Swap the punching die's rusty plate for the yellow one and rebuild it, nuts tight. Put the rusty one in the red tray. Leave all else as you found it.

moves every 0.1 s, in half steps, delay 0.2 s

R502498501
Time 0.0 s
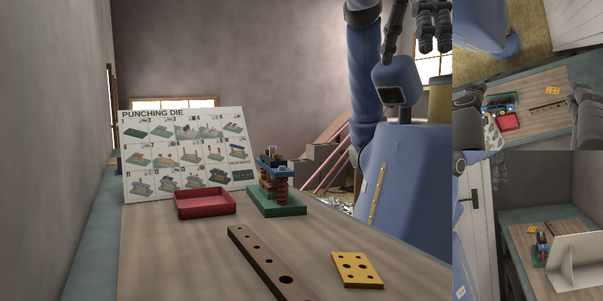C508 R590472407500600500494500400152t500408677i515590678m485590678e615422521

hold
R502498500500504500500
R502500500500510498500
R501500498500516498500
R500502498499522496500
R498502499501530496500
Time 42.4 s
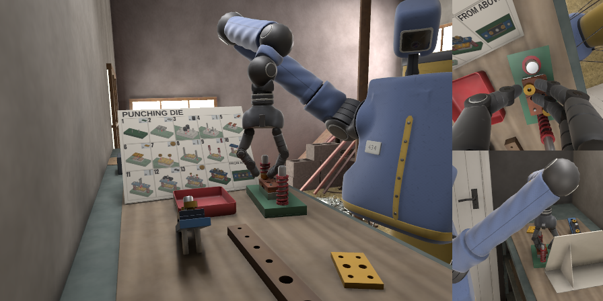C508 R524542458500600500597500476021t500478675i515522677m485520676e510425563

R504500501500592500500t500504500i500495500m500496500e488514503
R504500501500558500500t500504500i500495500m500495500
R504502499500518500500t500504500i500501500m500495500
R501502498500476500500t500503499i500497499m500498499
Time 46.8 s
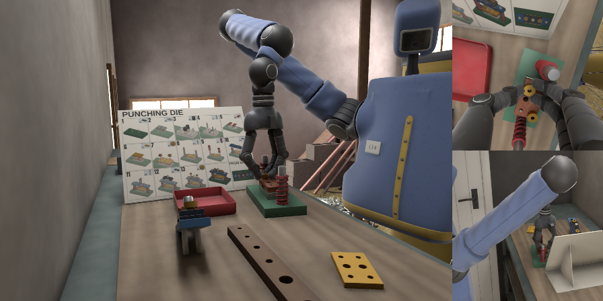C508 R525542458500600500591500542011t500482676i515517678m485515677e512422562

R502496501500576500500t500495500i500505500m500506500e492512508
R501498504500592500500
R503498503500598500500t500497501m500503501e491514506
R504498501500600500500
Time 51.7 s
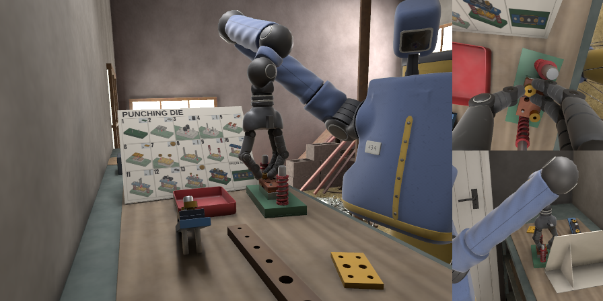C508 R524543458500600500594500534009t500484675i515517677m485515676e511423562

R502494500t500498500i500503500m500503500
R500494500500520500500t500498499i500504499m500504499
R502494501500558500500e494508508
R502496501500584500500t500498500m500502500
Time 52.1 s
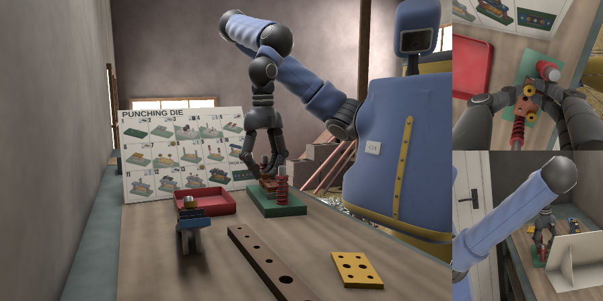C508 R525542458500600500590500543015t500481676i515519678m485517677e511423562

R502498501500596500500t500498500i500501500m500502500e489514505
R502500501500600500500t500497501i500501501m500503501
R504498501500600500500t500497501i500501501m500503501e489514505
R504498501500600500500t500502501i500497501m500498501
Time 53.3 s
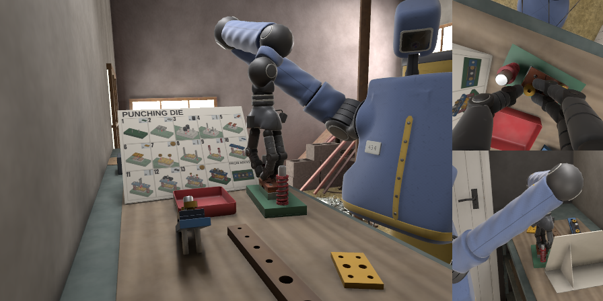C508 R525542459500600500558500419014t500481676i515518678m485518678e507428563

R501498496500400502500t500525487i500479491m500481492e508490498
R503496497499400502500
R503496497499402502500t500526487i500478491m500481492e511488502
R503498497500406500500t500522489i500481492m500484493
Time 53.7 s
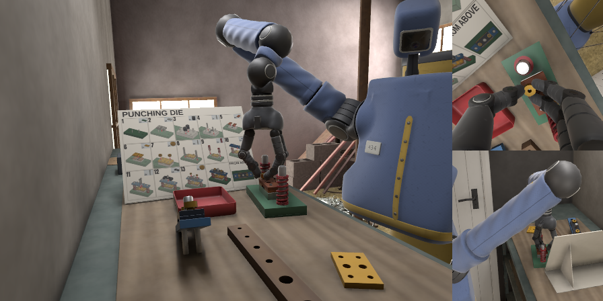C508 R524542458500600500596500470009t500484675i515517677m485515677e509426563

R503498497500426500500t500509496i500492497m500493497
R503498497500452500500t500499500i500501500m500501500e504494501
R502496500500476502500t500498500i500502500m500502500
R502494500500496502500t500497500i500503500m500503500
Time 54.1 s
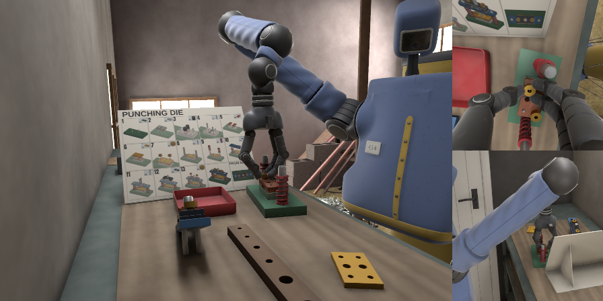C508 R525542458500600500594500534010t500483675i515517677m485515677e511424562

R502494500500530500500t500497500i500503500m500503500
R500494502500566500500
R502496501500588500500i500502500m500502500e489514507
R502498501500598500500i500501500m500501500
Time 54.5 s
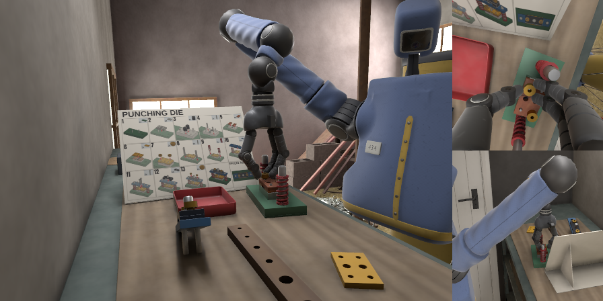C508 R525542458500600500593500536017t500480675i515520677m485519677e511423562

R504498501500600500500t500499500e489514505
R504498501500600500500t500498500i500501500m500502500
R504498501500600500500t500503501i500496501m500497501e488514503
R505500503502600500500t500503501
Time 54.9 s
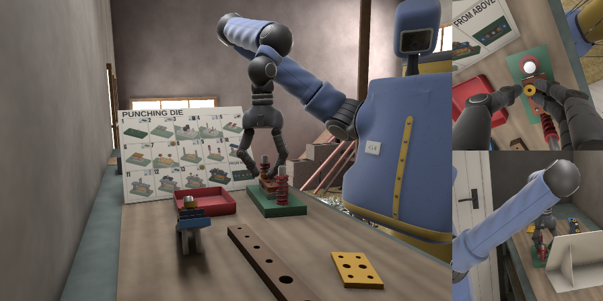C508 R524542458500600500595500469020t500478676i515522677m485521677e509425563

R504500501502580500500
R504500499500542500500t500504500i500495500m500495500e495510503
R502500500500500500500t500507498i500494498m500495498
R502498500500464500500t500517493i500487495m500487495
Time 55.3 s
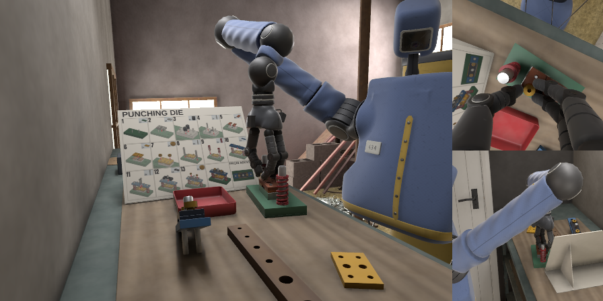C508 R525542459500600500555500416016t500480677i515519678m485518678e507428563

R501500498500436500500t500520490i500484492m500485493e502496501
R501498498500414500500t500515493i500487495m500489496
R501496496500404500500t500517492i500485494m500487495e508488500
R501498496500400500500t500519491i500484494m500485494
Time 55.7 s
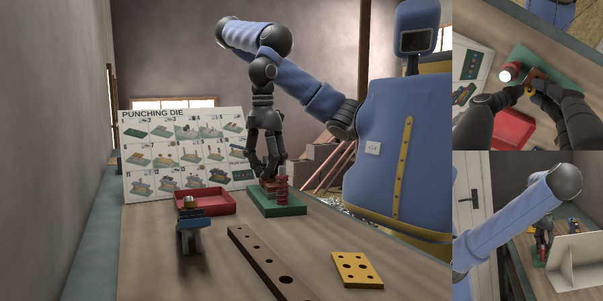C508 R525542459500600500570500428009t500484676i515516678m485515677e508427563

R503498495499400502500t500520491i500483493e508488500
R503496497499402502500
R503496497499408502500t500515494i500487496m500489496e510490500
R503498497500432500500t500505498i500496499m500496499
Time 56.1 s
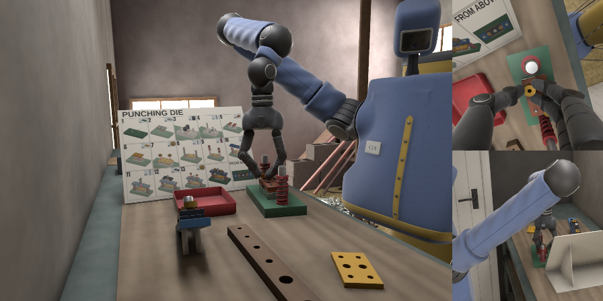C508 R524542458500600500600500492009t500484675i515516677m485515677e510425562

R503496497500458500500t500499500i500501500m500501500
R502496500500480500500t500498500i500502500m500502500
R502494500500500500500t500497500i500503500m500503500
R502494500500536500500t500496500i500504500m500504500e497504505
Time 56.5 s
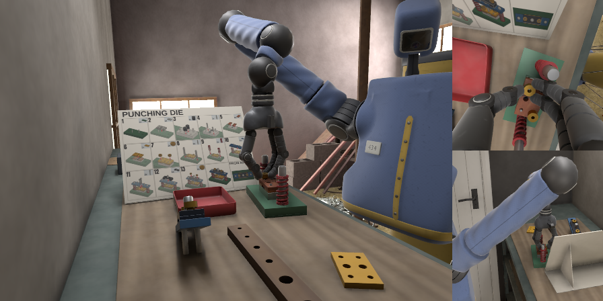C508 R525542458500600500591500541011t500483676i515517678m485516678e511423562

R502496501500570500500t500495500i500505500m500506500
R502498501500592500500i500505500e489514505
R502498501500600500500t500497500i500503500
R502498501502600500500i500501500e488514503
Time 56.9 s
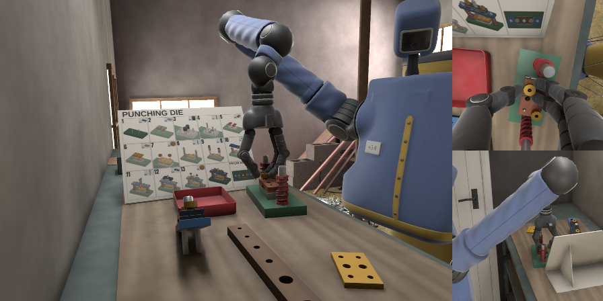C508 R525542458500600500598500520020t500478676i515521678m485520678e511423563

R505498503502600500500i500499500
R504498501500600500500t500504501i500495500m500496501e490514502
R504500501500598500500t500504501
R504500501500572500500i500495500m500495500
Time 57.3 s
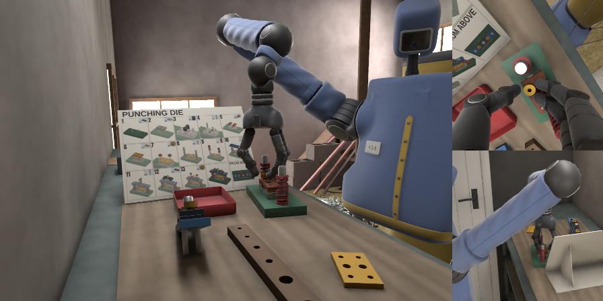C508 R525542458500600500586500449026t500475676i515524678m485523678e509426563

R504500501500534500500t500505500i500495500m500494500
R502500500500492500500t500502499i500499499m500498499
R501498498500458500500t500510496i500493497m500492497e504494501
R501498498500432500500t500517493i500488495m500488495
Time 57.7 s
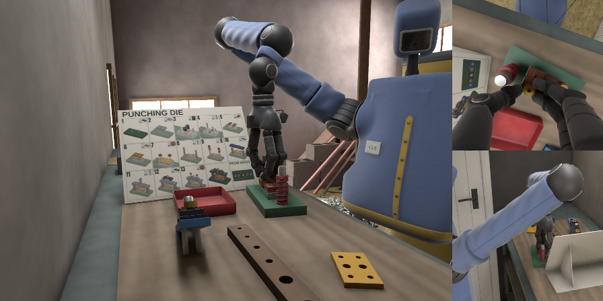C508 R525542459500600500551500414016t500480677i515519678m485519678e507428564

R501496498500412502500t500522490i500483493m500484493e508490500
R501496496500402502500t500525487i500480492m500481492
R501496496500400500500t500523488i500481492m500482492e510488498
R503496495500400500500t500522489i500482493m500483493
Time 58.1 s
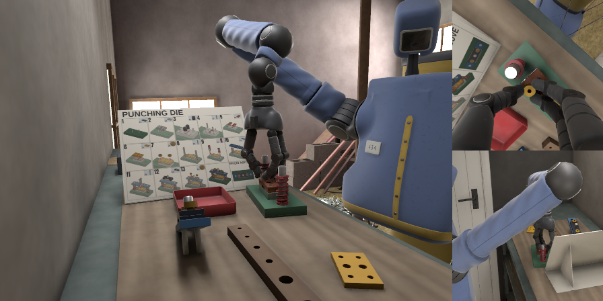C508 R525542459500600500583500444010t500483676i515517677m485515677e508427563

R503496495500402502500t500521490m500484494
R503496497499416502500e508492500
R503496497500452500500
R504496499500482500500t500520491i500483494
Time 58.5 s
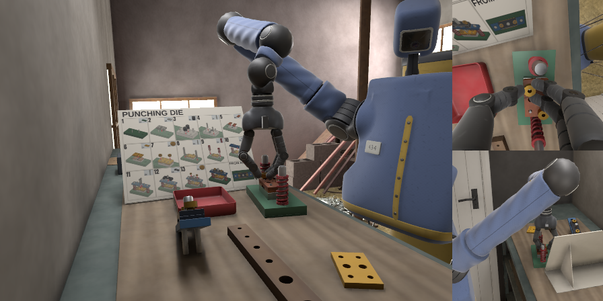C508 R524542458500600500599500513009t500484675i515516677m485515677e510424562

hold
Rt500519491i500484494m500485494
R502498500500498500500t500513494i500489496m500490496
R502498500500488500500t500503499i500498499m500498499
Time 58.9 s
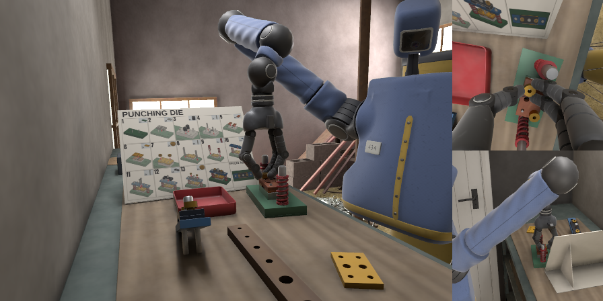C508 R525542458500600500594500535009t500484676i515516677m485515677e511423562

R502496500500480500500t500499500i500501500m500501500
R502494500499486502500t500498500i500502500m500502500
R502494500500506502500t500497500i500503500m500503500
R502494500500542500500t500495500i500505500m500505500e497504505
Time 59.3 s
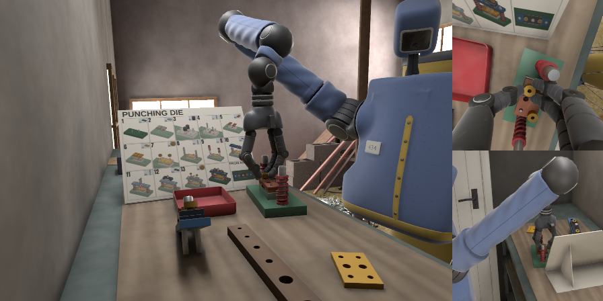C508 R525542458500600500591499542012t500482676i515517678m485516677e511423562

R502496500500576500500t500495500i500505500m500506500
R502498501500594500500t500496500e489514507
R503500503500598500500
R503498503500600500500e487516505
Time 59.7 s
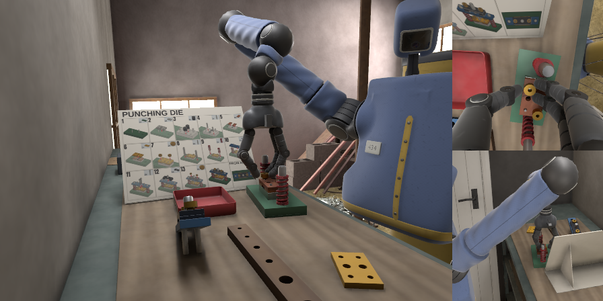C508 R524542458500600500599500516021t500478676i515522678m485521678e511423563

R504498501500600500500t500502500i500498500m500498500
R504498501502600500500t500504500i500495500m500496500e488514503
R504500501501596498500
R504498499500566500500t500504500i500496500m500496500
